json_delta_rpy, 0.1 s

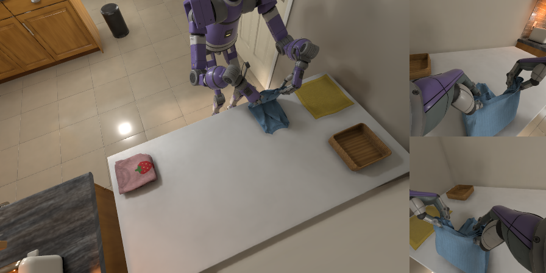R 536 -59 957, -15 59 -79, 99 8 -12, 0, tips 14 43 122, 27 53 125, 4 56 125, -13 50 122. L 549 63 958, -24 -58 -78, -96 24 12, 0, tips 14 -40 123, 21 -55 126, 6 -55 126, -12 -49 122. Base. Camera 1088 -532 1833, -46 11 -88, 39 92 -9

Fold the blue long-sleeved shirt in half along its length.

{"right": {"position": {"x": 7.9, "y": -0.6, "z": -5.3}, "rotation": {"roll": 0.0, "pitch": 0.5, "yaw": -0.2}}, "left": {"position": {"x": 8.2, "y": -0.8, "z": -5.0}, "rotation": {"roll": 0.1, "pitch": 0.8, "yaw": 0.2}}}
